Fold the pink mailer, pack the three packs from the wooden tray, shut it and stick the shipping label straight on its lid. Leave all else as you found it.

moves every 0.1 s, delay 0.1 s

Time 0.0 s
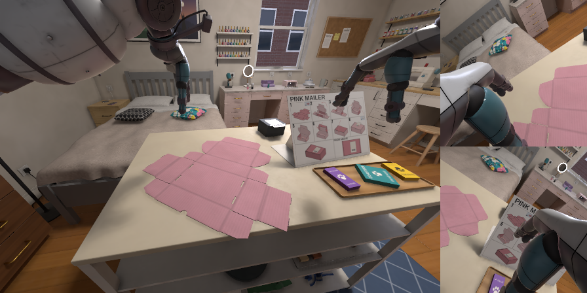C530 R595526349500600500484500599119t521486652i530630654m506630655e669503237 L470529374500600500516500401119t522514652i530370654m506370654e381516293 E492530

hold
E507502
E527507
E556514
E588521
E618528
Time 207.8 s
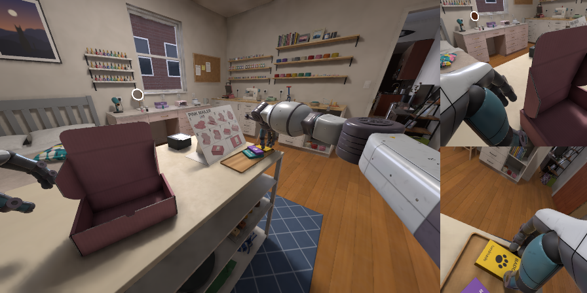C523 R572588469500600500578500563040t520529653i530590655m506590655e601534346 L389559322544586526532511406062t522484653i530401655m506401654e346543174 E472523

R500499500
hold
hold
hold
R501501499500501500500t501496500i500503500m500504500
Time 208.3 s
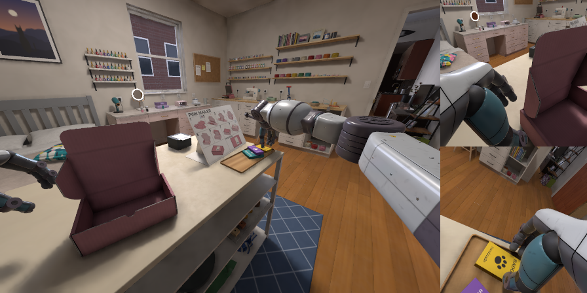C523 R572586469500600500578500563043t521526653i530590655m506590655e601534346 L389559322544586526532512406062t522484653i530401655m506401654e346543174 E472523

R502502499500502500500t501493500i500507500m500507500e500498500
R502502499500502500500t500491501i500509500m500508500e499497501
R501501499500502500500i500506500
R501502499t500496500
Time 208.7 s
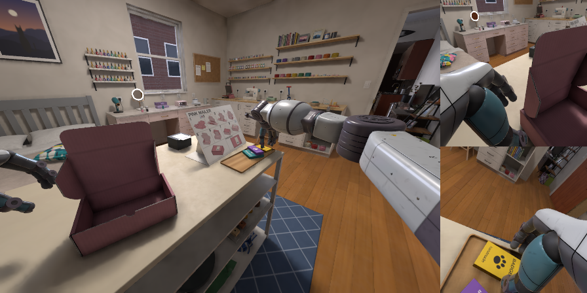C523 R573587468500600500579500561058t521519653i530598655m506597655e601533346 L389559322544586526532512406062t522484653i530401655m506401654e346543174 E472523

R501505499
R500509500
R500512500
R500510500
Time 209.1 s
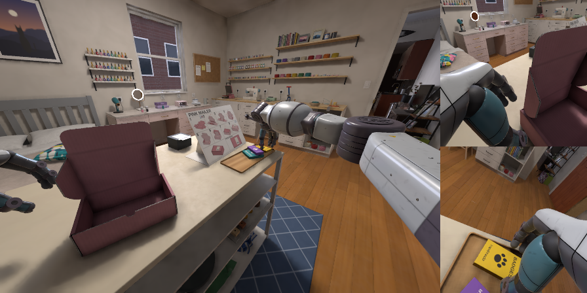C523 R573589468500600500580500560062t521517653i530599655m506599655e601534346 L389559322544586526532512406062t522484653i530401655m506401654e346543174 E472523

R499504500
R498502499
R496502498
R495502497
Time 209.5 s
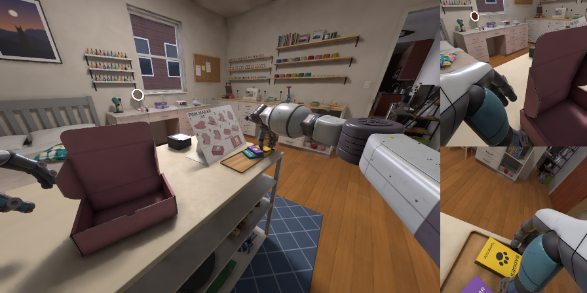C523 R573591468500600500580500560063t521516653i530600655m506599655e601535346 L389559322544586526532512406062t522484653i530401655m506401654e346543174 E472523

R495502497
R497502498
Ri500496500
hold
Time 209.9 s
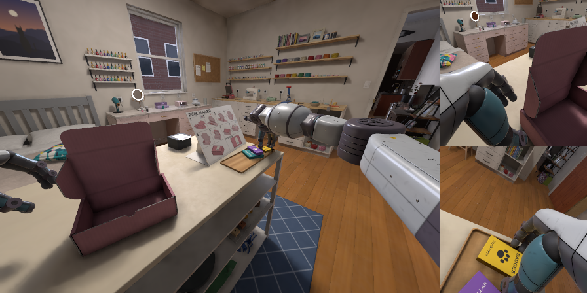C523 R571591467501600501580499560063t521516653i530602655m506599655e602535346 L389559322544586526532512406062t522484653i530401655m506401654e346543174 E472523

Ri500495500
R499502499t500502500i500497500m500498500
Rt500506500i500497500m500495500
R498499499t500509500i500495500m500495500
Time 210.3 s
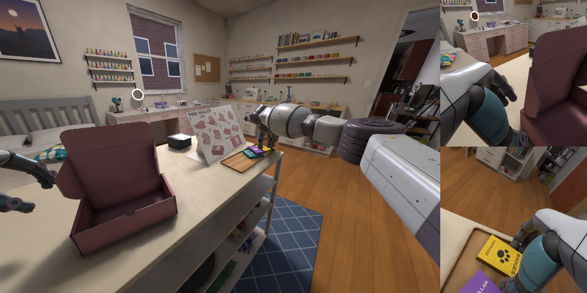C523 R571591467500600500580500560060t521517653i530598655m506598655e602535346 L389559322544586526532511406062t522484653i530401655m506401654e346543174 E472523

R498501499t500505500m500495500
R499503499t500499500i500499500m500495500
R500504500t500504499i500497499m500498499
R500504500t501512499i500492499m500497499
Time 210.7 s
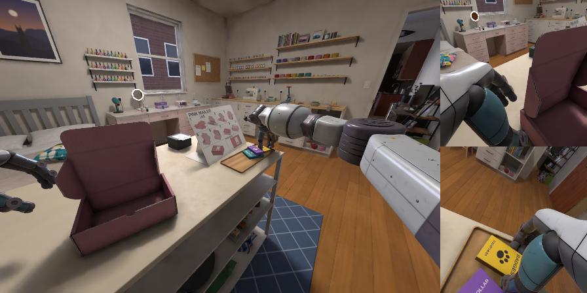C523 R570592466500600500580500560053t521520653i530595655m506593655e602536346 L389559322544586526532512406062t522484653i530401655m506401654e346543174 E472523

R500503500t501519497i500489498m500496498
Ri500490499
Rt501518497i500489499m500494499
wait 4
R501494502
R502484502
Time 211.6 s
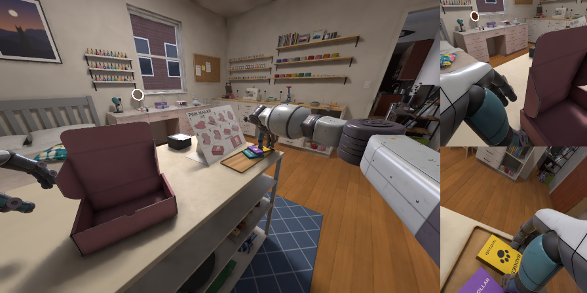C523 R570592466500600500580500560050t521523653i530594655m506593654e602536346 L389559322544586526532512406062t522484653i530401655m506401654e346543174 E472523

R501474501e498487500
R498471497
R488474487500502500500
R479483479500504500500
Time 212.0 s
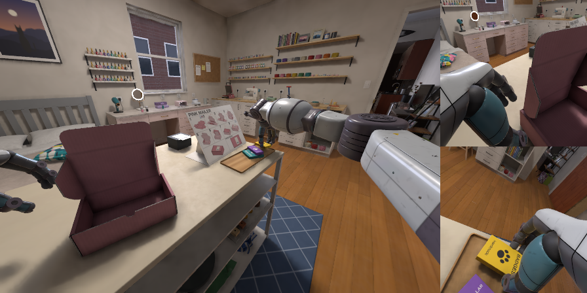C523 R570583466500600500580500560050t521523653i530594655m506593655e602532346 L389559322544586526532512406062t522484653i530401655m506401654e346543174 E472523

R477492477500510499500
R479497478499515499500e489496504
R479500479499518500500e484496506
R479501480499517500500e484499506
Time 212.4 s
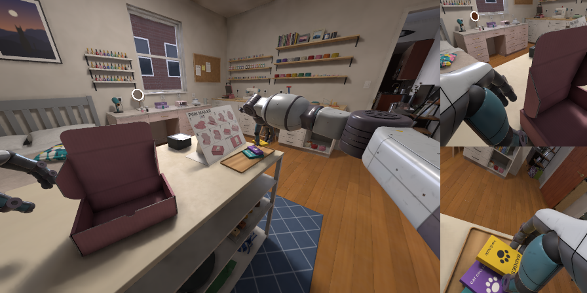C523 R562578457500600501587499549050t521523653i530594655m506593655e601530346 L389559322544586526532512406062t522484653i530401655m506401654e346543174 E472523

R480505480499513500500e489502504
R483512482498507500500e494505503
R489513490499503500500e498504501
R497513496e498505502
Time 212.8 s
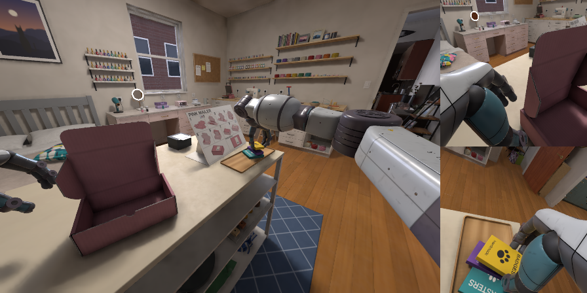C523 R554580449500600501595500533050t521523653i530594655m506593655e598530347 L389559322544586526532512406062t522484653i530401655m506401654e346543174 E472523

R500508499e499502501
R500504500499500500500
hold
hold
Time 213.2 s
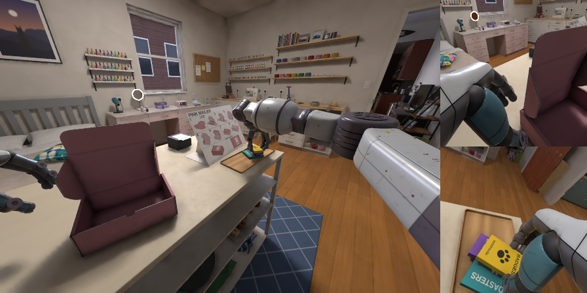C523 R553584448500600500595500531050t521523653i530594655m506593655e597532348 L388560322544586526532512406062t522484653i530401655m506401654e345543174 E472523

Rt502513498i500491499m500495499
Rt501505500i500497500m500498500
Rt500499500i500501500m500501500
hold
Ri500501500m500501500
Rt500499500i500501500m500501500
Rt500498500i500503500m500503500
Rt500493500i500507500m500507500
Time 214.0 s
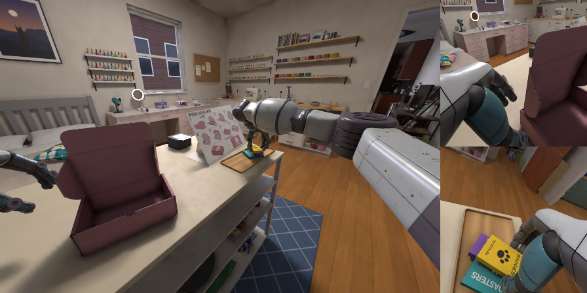C523 R553584448500600500595500532055t521520653i530596655m506595655e597532348 L389560322544586526532512406062t522484653i530401655m506401654e346543174 E472523

Rt500490500i500509500m500510500
Rt500489500i500510500m500511500
Rt500489500i500510500m500511500
Rt500489500i500510500m500511500
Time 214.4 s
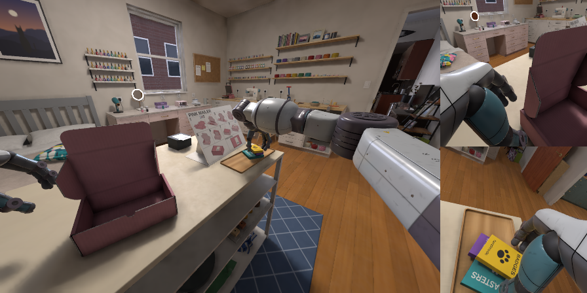C523 R553584448500600500595500532076t521510653i530606655m506606655e597532348 L389560322544586526532512406062t522484653i530401655m506401654e346543174 E472523

Rt500489500i500511500m500511500
Rt500489500i500511500m500511500
Rt500489500i500511500m500511500
hold
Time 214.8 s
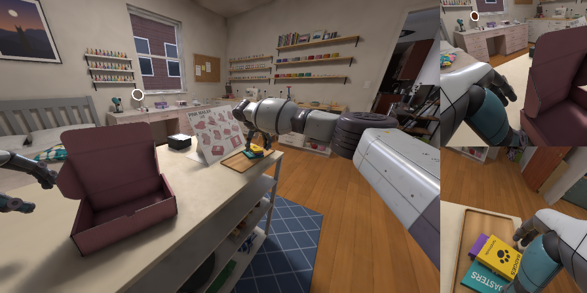C523 R553584448500600500595500532104t521496653i530621655m506620655e597532348 L389560322544586526532512406062t522484653i530401655m506401654e346543174 E472523

hold
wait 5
R500499500
hold
hold
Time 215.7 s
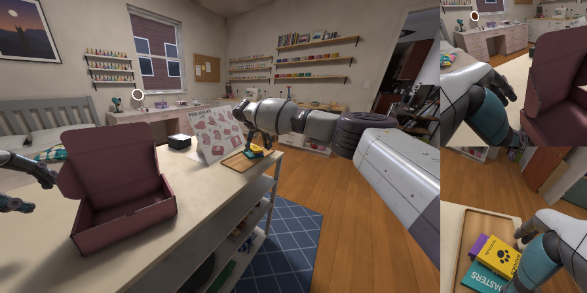C523 R553584448500600500595500532115t521490653i530626655m506626655e597532348 L389560322544586526532512406062t522484653i530401655m506401654e346543174 E472523

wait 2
R499501500
R498501501
R497502502
R497502502
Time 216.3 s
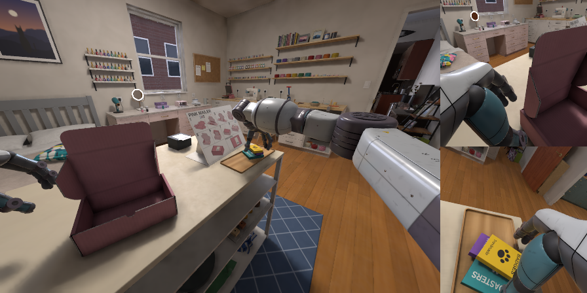C523 R553584448500600500595500532115t521490653i530626655m506626655e597532348 L389560322544586526532512406062t522484653i530401655m506401654e346543174 E472523

R498502502
R498502502
R497502502
R497502502
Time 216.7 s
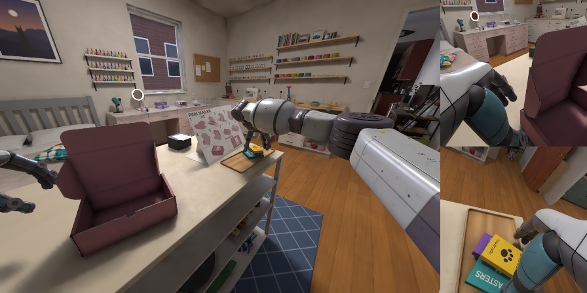C523 R552585449500600500595500531115t521490653i530626655m506626655e595532348 L389560322544586526532512406062t522484653i530401655m506401654e346543174 E472523

R497502503
R497502503
R497502502
R497502502
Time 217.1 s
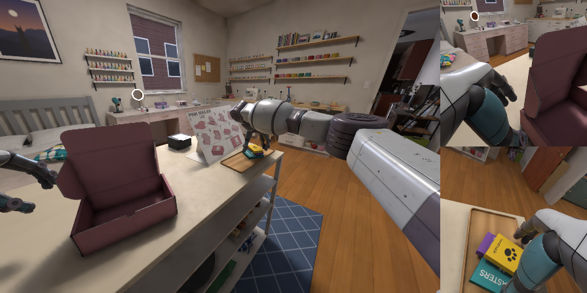C523 R550586450500600500595500532115t521490653i530626655m506626655e593532349 L389560322544586526532512406062t522484653i530401655m506401654e346543174 E472523

R497502502
R497502502
hold
hold
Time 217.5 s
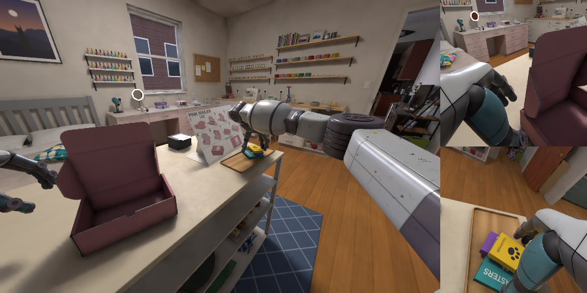C523 R549586451500600500595500532115t521490653i530626655m506626655e592533349 L389560322544586526532512406062t522484653i530401655m506401654e346543174 E472523

hold
R500509500t500504500i500498499m500498499
R500517500500501500500t500507500i500494499m500494499
R501517500t500510500i500492500m500491500
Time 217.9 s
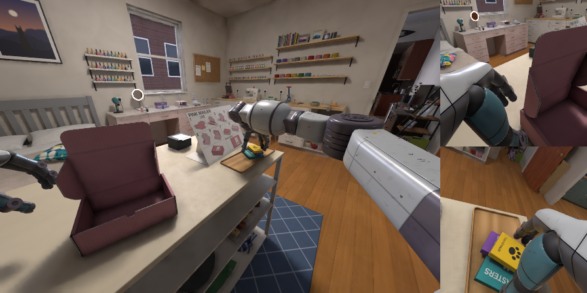C523 R549588451500600500595500532113t521491653i530625655m506625655e591533350 L389559322544586526532512406062t522484653i530401655m506401654e346543174 E472523

R500509500500501500500t500510500i500491500m500490500
Rt500505500m500495500
Rt500499500i500495500m500495500
R500500500t500502500i500499500m500499500
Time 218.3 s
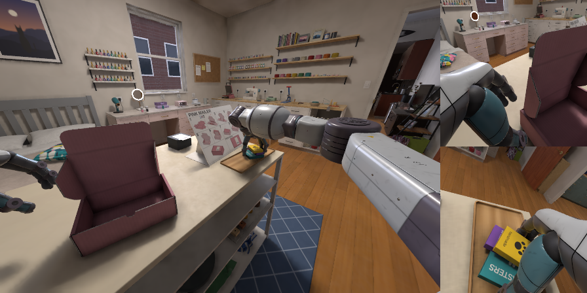C523 R549593451500600500595500530093t521501653i530615655m506615654e591536350 L389560322544586526532512406062t522484653i530401655m506401654e346543174 E472523

Rt500510501i500496501m500498500
Rt500518501i500493501m500497500
Rt501521501i500489501m500494500
Rt501519500
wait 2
Rm500493500
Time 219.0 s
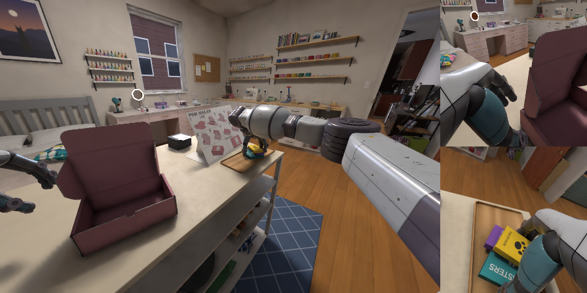C523 R549593451500600500595500530090t521504654i530614655m506615654e591536350 L389560322544586526532512406062t522484653i530401655m506401654e346543174 E472523

R501498500
R501486500
R500473499e500486499
R497468496500498500500e503484497
R494471491500494500500e509488496
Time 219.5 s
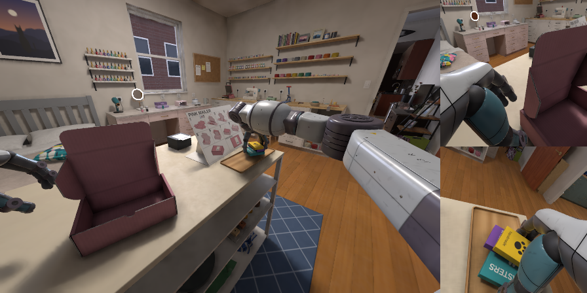C523 R549585451500600500595500530090t521504654i530614655m506615655e591533349 L389560322544586526532511406062t522484653i530401655m506401654e346543174 E472523

R489480482500489500500e520492492
R484488474500484500500e526493490
R481492469500481500500
R481492468500481500500
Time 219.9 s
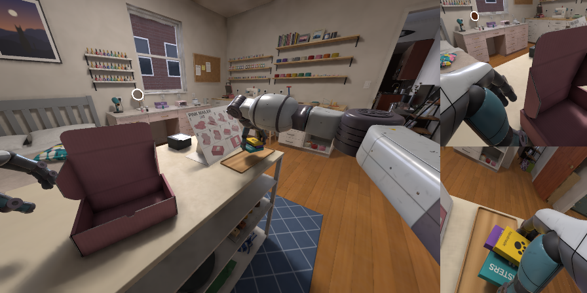C523 R545579444501600500590499544090t521504654i530614655m506615655e598529347 L389560322544586526532511406062t522484653i530401655m506401654e346543174 E472523

R481493468499481501500
R480493469499481501500
R481493469499481501500e519497491
R481492469499480500500e519497490
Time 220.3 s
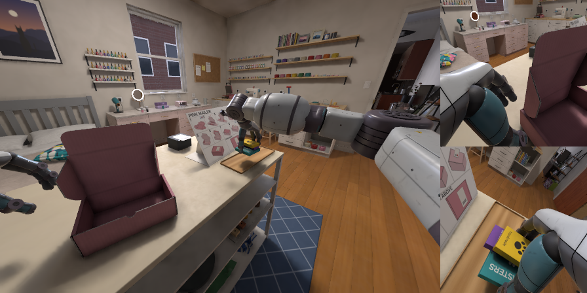C523 R536576429501600501572499570090t521504654i530614655m506615655e609529342 L388560322544586526532511406062t522484653i530401655m506401654e346543174 E472523

R481492469499480500500e518497490
R481491469499481501500
R481492469499481501500
R481493469499481501500
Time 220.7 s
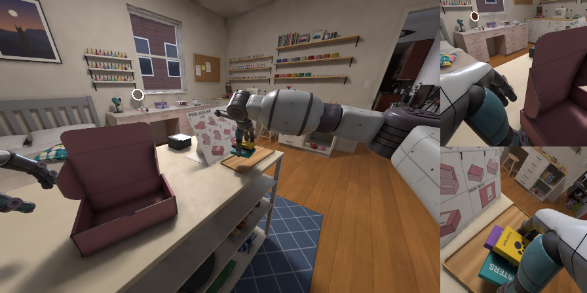C523 R528572416501600501549499587090t521504654i530614655m506615655e616528339 L388560322544586526532512406062t522484653i530401655m506401654e346543174 E472523

R481493469499481501500
R480492469499481501500e512498493
R481492469499481501500e510498494
R481492469500481501500e509499493
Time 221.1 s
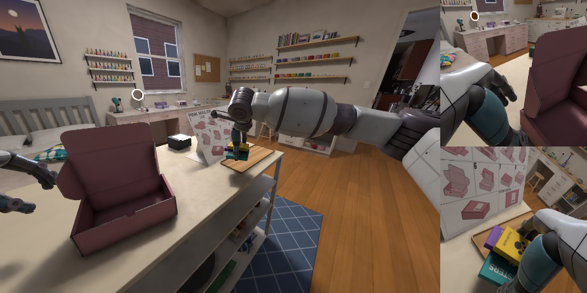C523 R520569403500600500523499597090t521504654i530614655m506615655e621528335 L388560322544586526532512406062t522484653i530401655m506401654e346543174 E472523

R480495469500481500500e507499495
R479496470499480500500e505498496
R479497470499480501500
R479498469499481501500
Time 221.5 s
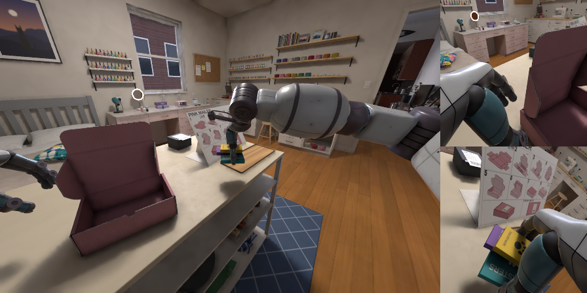C523 R512566389501600501495499600090t521504654i530614655m506615655e624527333 L389559322544586526532512406062t522484653i530401655m506401654e346543174 E472523

R478498469499481501500
R477498470499481501500
R478499470499481501500e500498499
R478498470499481501500
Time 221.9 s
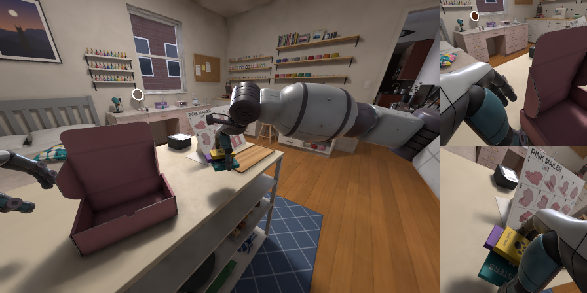C523 R503566376500600501468499595090t521504654i530614655m506615655e625528333 L389559322544586526532511406062t522484653i530401655m506401654e346543174 E472523

R478498470499481500500
R478499470499480500500
R478498470499480501500
R478498470499481501500e495497503
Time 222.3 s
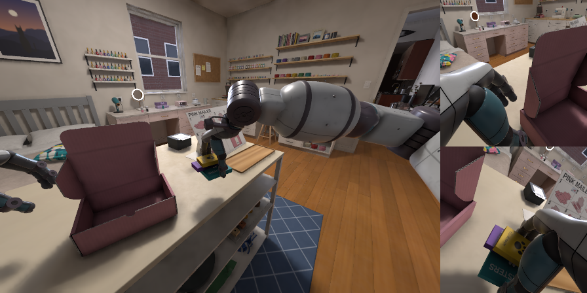C523 R494565363501600501442500582090t521504654i530614655m506615655e624527334 L389559322544586526532512406062t522484653i530401655m506401654e346543174 E472523

R478498469499481501500e494497504
R478498469500481501500e490497505
R478498470499481501500e491499506
R478498470499481501500e488499507
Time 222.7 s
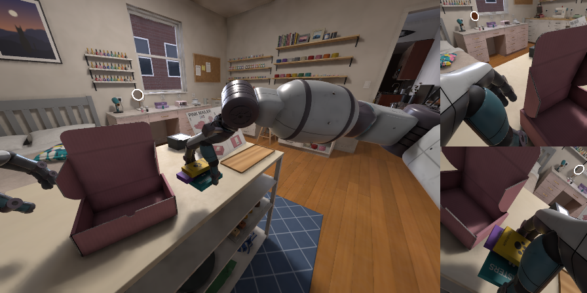C523 R486565352501600501424500565090t521504654i530614655m506615655e621526335 L388560322544586526532511406062t522484653i530401655m506401654e346543174 E472523

R478498470499481500500e486497508
R476499471499481500500e483497510
R471499477499481501500e476498512
R465499483499480501500e470498516
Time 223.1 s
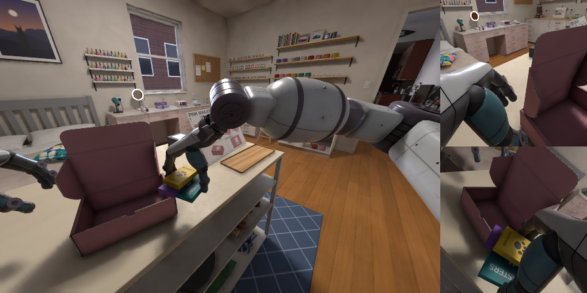C523 R475564338501600501408500538090t521504654i530614655m506615655e615525339 L389559322544586526532512406062t522484653i530401655m506401654e346543174 E472523

R463500486499481500500e466498516
R462500486499481500500
R463499486499481501500
R466500487500482501500
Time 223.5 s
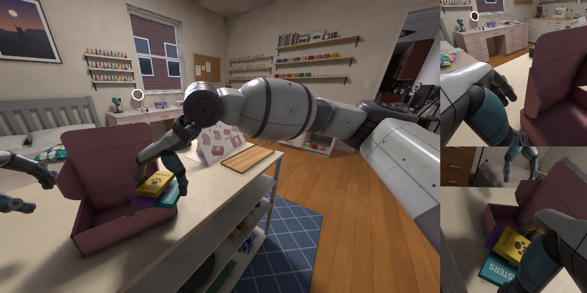C523 R460565331501600500401501511090t521504654i530614655m506615655e600525345 L388560322544586526532511406062t522484653i530401655m506401654e346543174 E472523

R478499492500489501500
hold
hold
hold
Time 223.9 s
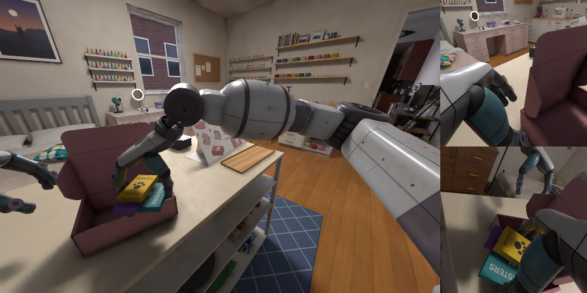C523 R452565328500600500400500497090t521504654i530614655m506615655e590526349 L388560322544586526532511406062t522484653i530401655m506401654e346543174 E472523

hold
R499500500
hold
hold
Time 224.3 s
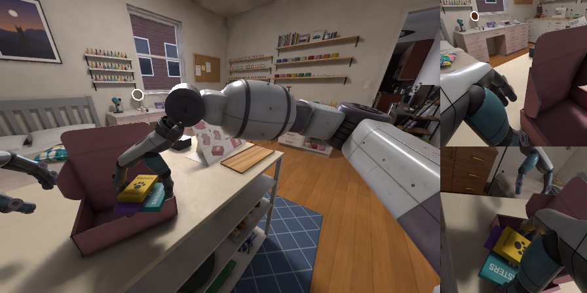C523 R452565328500600500400500498090t521504654i530614655m506615655e590526349 L388560322544586526532512406062t522484653i530401655m506401654e346543174 E472523

hold
R500500501 E508503
Rt499517500 E532511
E565522
E593532
E606536
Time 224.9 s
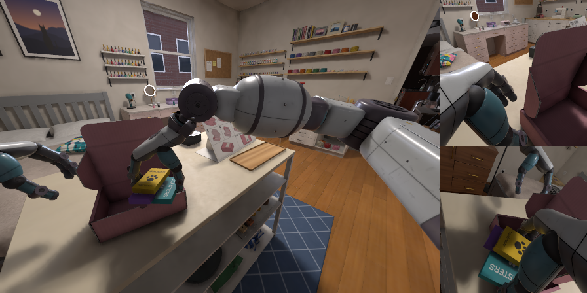C525 R463564333500600500400500508090t521504653i530614655m506615655e602525339 L399559334547586521522512403062t522484653i530401655m506401654e341542191 E478525

E597533
E569524
hold
hold
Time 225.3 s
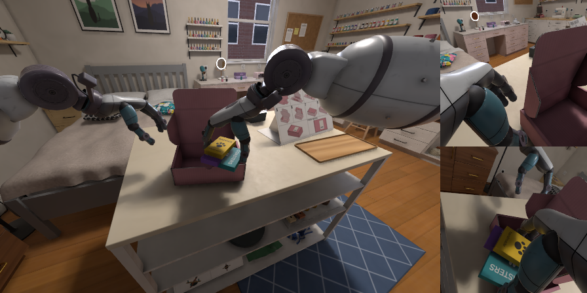C533 R508561341500600500412500547090t520504653i530614655m506615655e638522291 L449556366551586501482512402062t522484653i530401655m506401654e339539258 E501533

Rt501517500
hold
hold
hold
R487502517502498500500e488498513 L501500503500498496500
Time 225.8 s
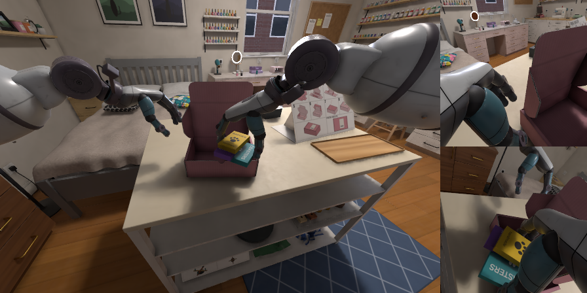C534 R514561341500600500414500552090t521504653i530614655m506615655e642522283 L457556369551586498477512403062t522484653i530401655m506401654e341539267 E504534

R474504535504497500500e473496527 L502500506499497492500
R466506544505497500500 L501501509498497490500
R467508543506497500500 L502500509499496489500
R478516533505497500500 L503499507499496489500
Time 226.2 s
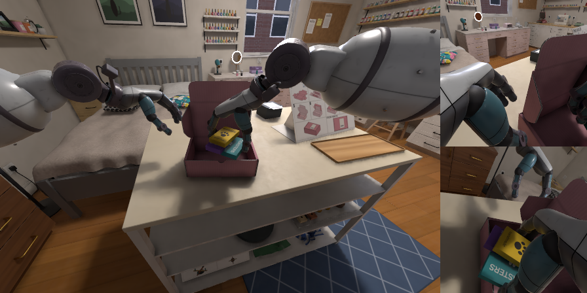C534 R506562352500600504413498549090t521504653i530614655m506615655e633521292 L458555371559581498481512403062t522484653i530401655m506401654e341540267 E504534

R489525523e487513513 L504499506499496490500
R497533513e495515506 L504499506499496490500
R500537507e500516502 L503500507499496490500
R500536502e501518501 L502500508499496490500
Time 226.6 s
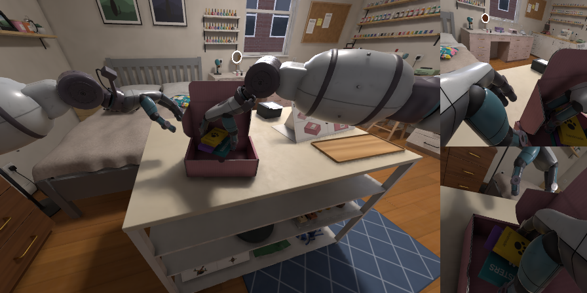C534 R499571363500600508412496546090t521504653i530614655m506615655e626526299 L460554374570571501488513402062t522483653i530401655m506401654e340542266 E504534

R500532501t502518500i499489500e502515500 L502500507499496490500
R500525500 L503500507499496489500
R500518500 L503500507500496489500
R500514500499500500500 L503500507499496490500
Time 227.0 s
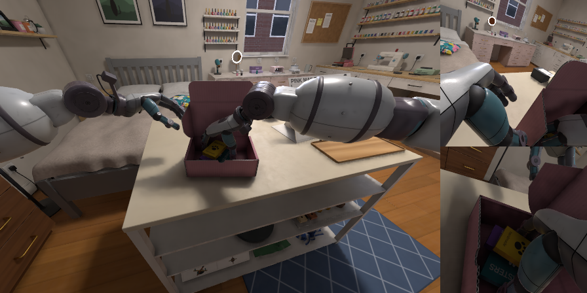C534 R499585364500600508411496546090t522504653i530614655m506614655e626532299 L461554378580560504496513401062t522483653i530401655m506401654e340544265 E504534

R500510500498500500500 L503500506499496491500
R500506500 L502500504500498494500
L501501502500499497500
R500505500
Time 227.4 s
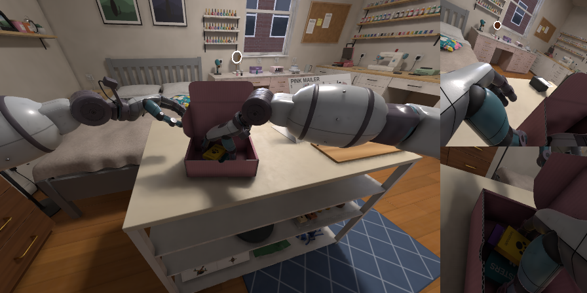C534 R499589364500600507412497546090t522504653i530614654m506615655e626534300 L463554380586551508502512401062t522483653i530401655m506401654e340546265 E504534

hold
L501500500t500498500i500502500m500502500
R500506500500500501500 L507501499499500500500t500495500i500505500m500505500
R500507500 L513501497i500505500
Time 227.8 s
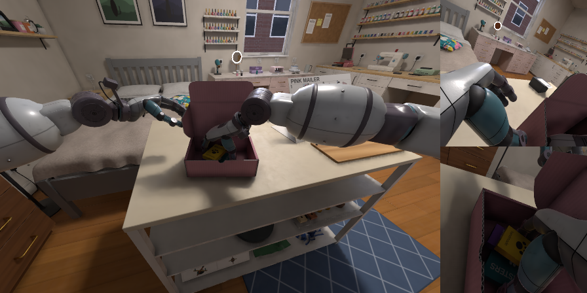C534 R499589364501600506412498547090t521504653i530614654m506615655e625534300 L463554381587549508502512401061t522483653i530402655m506402654e340546265 E504534

R501507500 L517501495t500496500i500506500m500505500
L518501494t500496500i500506500m500505500
L517501494t500496500i500506500m500505500e504498507
L516501496t500496500i500506500m500505500
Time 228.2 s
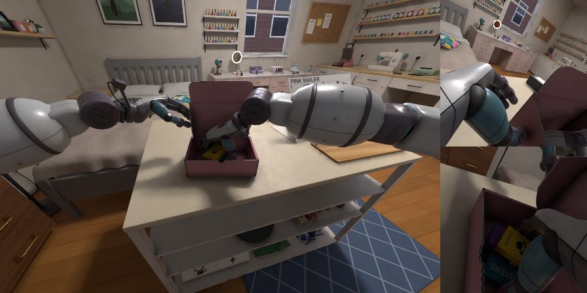C534 R499589364501600506412498547090t521504653i529614654m506615655e625534300 L470554378587550508502511401048t521477653i530410655m506409654e342547268 E504534

L514500499t500496500i500506500m500505500
L514502501t500496500i500506500m500505500
L512501502t500496500i500506500m500505500
L511501503t500501500i500506500m500505500
